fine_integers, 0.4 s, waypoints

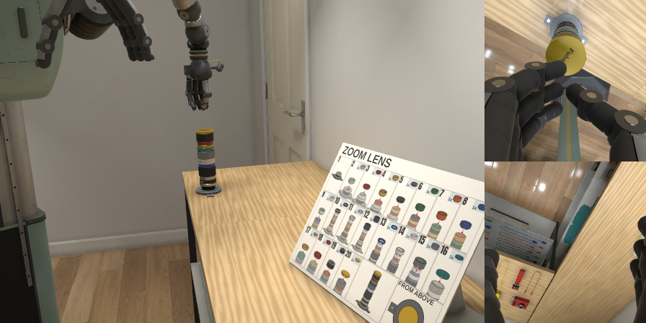R 515 45 1348, 0 0 -100, 0 100 0, 126, tips 0 -75 145, 23 74 147, 0 74 147, -23 74 147. L -129 673 1149, -1 0 -100, 100 -8 -1, 2, tips 0 10 144, 23 -8 146, 0 -10 147, -23 -8 146. Base. Camera 1231 -270 1363, -75 61 -24, 64 77 -5
51454,4451,134794,-10,-31396,21,12610,0,-7531,14509,2303,7364,14673,0,7364,14673,-2303,7364,14673,-12914,67309,114931,-23067,-21240,196,178,0,997,14417,2303,-827,14603,0,-951,14651,-2303,-842,14613,0,0,0

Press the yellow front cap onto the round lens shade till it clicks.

51509,4478,134780,-10,-31391,26,12610,0,-7528,14510,2303,7360,14675,0,7360,14675,-2303,7360,14675,-12891,65826,118599,-23101,-21258,205,3726,0,2999,14528,2303,-2784,14664,0,-2780,14674,-2303,-2789,14671,-3,1,1
